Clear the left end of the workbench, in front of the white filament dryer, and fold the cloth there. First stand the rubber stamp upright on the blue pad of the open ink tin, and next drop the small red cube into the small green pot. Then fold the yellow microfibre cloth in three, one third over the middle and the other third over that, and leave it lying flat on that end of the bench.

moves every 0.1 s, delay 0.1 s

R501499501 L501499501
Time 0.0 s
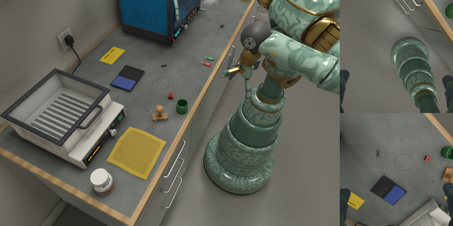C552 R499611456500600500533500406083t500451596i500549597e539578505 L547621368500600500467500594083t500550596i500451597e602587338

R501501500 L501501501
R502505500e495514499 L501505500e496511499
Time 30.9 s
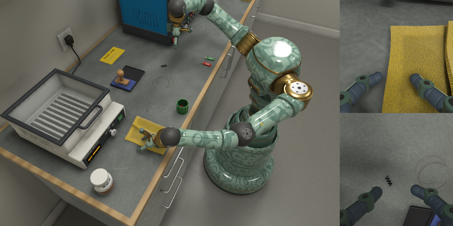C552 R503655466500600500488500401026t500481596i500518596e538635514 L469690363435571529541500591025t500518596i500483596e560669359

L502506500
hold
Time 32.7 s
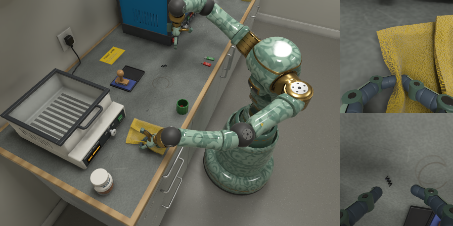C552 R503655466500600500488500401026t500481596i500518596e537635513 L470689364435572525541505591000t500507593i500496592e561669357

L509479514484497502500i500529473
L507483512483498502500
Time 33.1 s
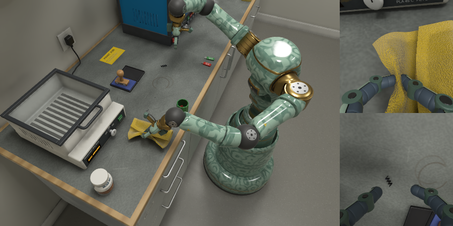C552 R503655466500600500488500401026t500481596i500518596e538635514 L472681369433574504537529588000t500506594i500496593e562666356

L507492512482497501500
L507495512482497501500
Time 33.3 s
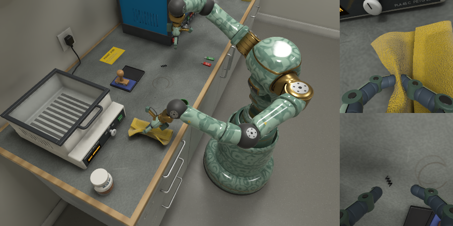C552 R503655466500600500488500401026t500481596i500518596e538635514 L474679372432573493535541584000t500506594i500496593e561664356

L507498512482498502500
L507500512483498502500e496494506
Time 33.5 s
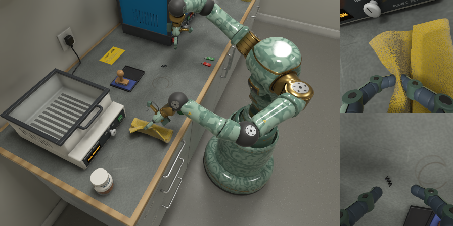C552 R503655466500600500488500401026t500481596i500518596e538635514 L475679374431570482533552579000t500506594i500496593e561663357

L507502512483498502500i500530471
L507505513482498502500t500476481
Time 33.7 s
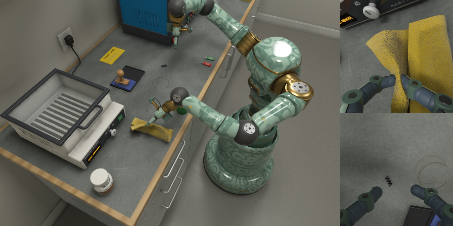C552 R503655466500600500488500401026t500481596i500518596e538635514 L476679377431566472531563572000t500506594i500496593e560662358

L507508514483497501500
L508509514484497501500
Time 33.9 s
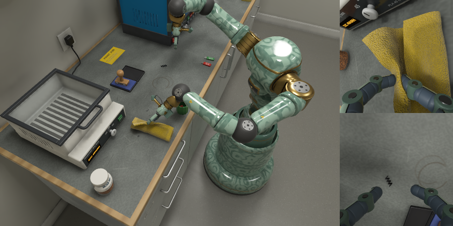C552 R503655466500600500488500401026t500481596i500518596e538635514 L477680380430561462529572563000t500506594i500496593e558662360

L508509514486498502500t500477482i500530472
L506506511492499501500t500484489i500523483
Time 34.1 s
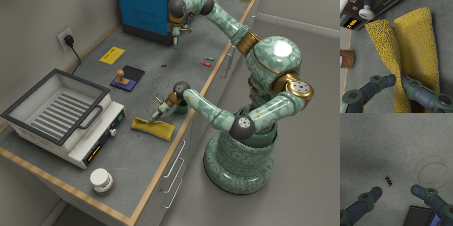C552 R503655466500600500488500401026t500481596i500518596e538635514 L479682383431555454527580554000t500506594i500496593e557663363

L505502506t500501500i500503499
Lt500514502i500485503
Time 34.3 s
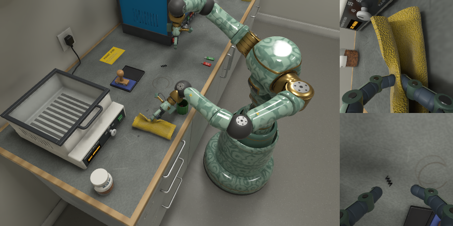C552 R503655466500600500488500401026t500481596i500518596e538635514 L480683385431553451526582551000t500506594i500496593e557663363

L502499500t500516503i500481504
Lt500515502i500480503
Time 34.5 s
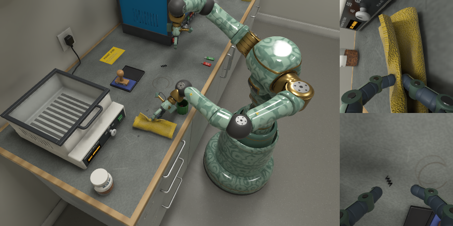C552 R503655466500600500488500401026t500481596i500518596e538635514 L480684385431553451526582551012t500513595i500491595e557663363

Lt500506501i500491501
hold
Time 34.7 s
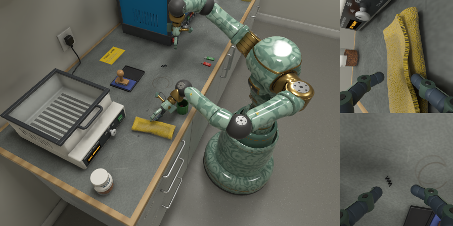C552 R503655466500600500488500401026t500481596i500518596e538635514 L480683385431553451526582551032t500522596i500479597e557663363

Li500501500
hold
L504498504t500501500
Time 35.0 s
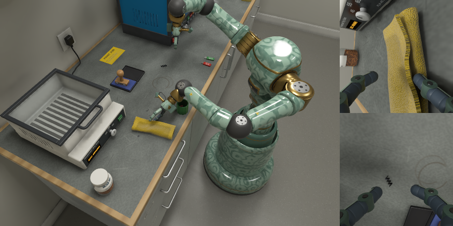C552 R503655466500600500488500401026t500481596i500518596e538635514 L480683385431553451526582551033t500521596i500478597e557663364

L508495511
L512490515
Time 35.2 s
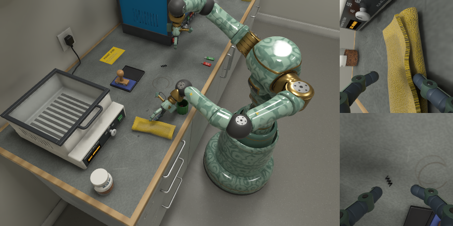C552 R503655466500600500488500401026t500481596i500518596e538635514 L481683387431553451527582551033t500522597i500479597e556663364

L513485516
L514479515t500511500i500488500e498487504
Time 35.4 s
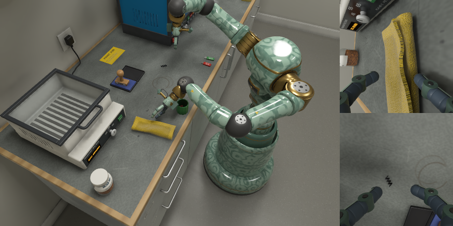C552 R503655466500600500488500401026t500481596i500518596e538635514 L483681390431553451526582551033t500522597i500479597e556662365

L516472513t500522500i500476500
L520467514t500524500i500474500
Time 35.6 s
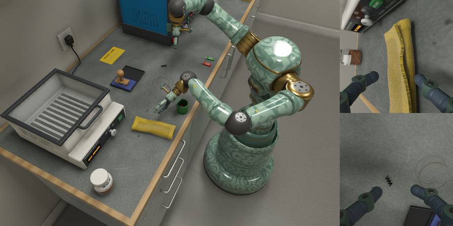C552 R503655466500600500488500401026t500481596i500518596e538635514 L486676394431553451526582551043t500528597i500474597e555658366

L526467517
L529470519t500508499
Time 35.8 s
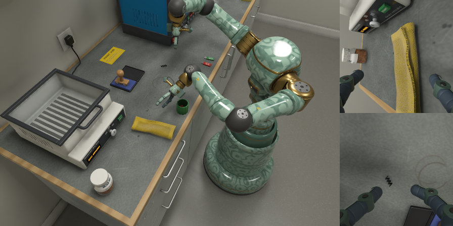C552 R503655466500600500488500401026t500481596i500518596e538635514 L491668397431553451526582551078t500544597i500455598e555654366

L530473519e500477506
L526477516e503472506
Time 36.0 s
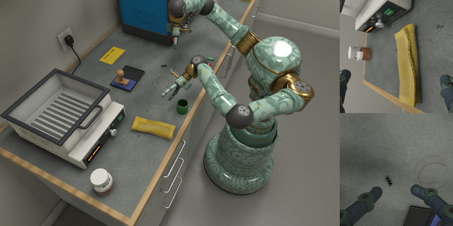C552 R503655466500600500488500401026t500481596i500518596e538635514 L497662401431553451526582551083t500548597i500451597e555650368

L519483512t500501500e504476504
L511490507e503486502
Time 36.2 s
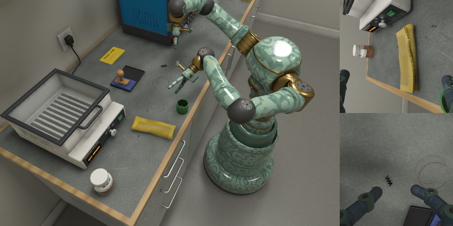C552 R503655466500600500488500401026t500481596i500518596e538635514 L502658405431553451526582551083t500549596i500451597e556644369

Le502492501
L502499499
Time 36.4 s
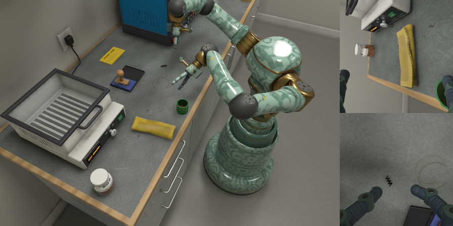C552 R503655466500600500488500401026t500481596i500518596e538635513 L504656406431553451526582551083t500550596i500451597e557642369

hold
hold
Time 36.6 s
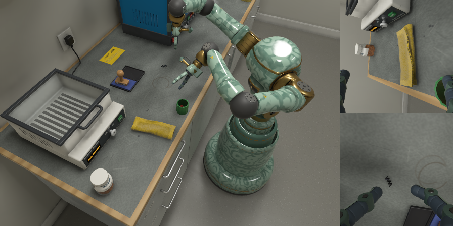C552 R503655466500600500488500401026t500481596i500518596e538635513 L504656406431553451526582551083t500550596i500451597e557642369

hold
hold
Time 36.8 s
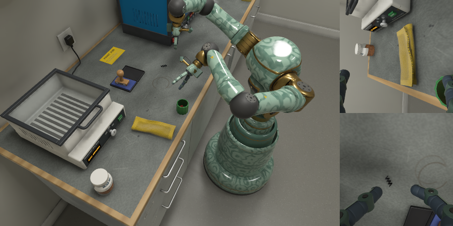C552 R503655466500600500488500401026t500481596i500518596e538635513 L504656406431553451526582551083t500550596i500451597e557642369

hold
hold
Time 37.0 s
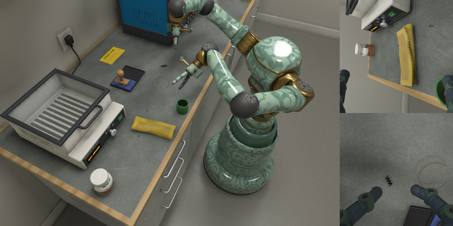C552 R503655466500600500488500401026t500481596i500518596e538635514 L504656406431553451526582551083t500550596i500451597e557642369

hold
hold
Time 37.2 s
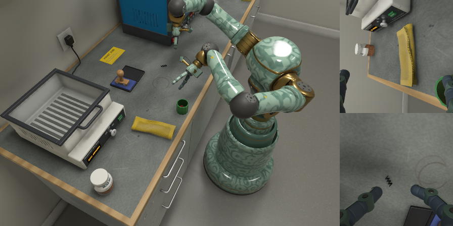C552 R503655466500600500488500401026t500481596i500518596e538635514 L503656406431553451526582551083t500550596i500451597e557642369

hold
hold
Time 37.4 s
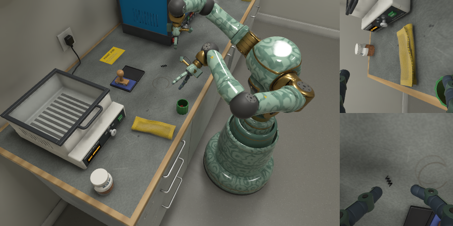C552 R503655466500600500488500401026t500481596i500518596e538635514 L503656406431553451526582551083t500550596i500451597e557642369

done
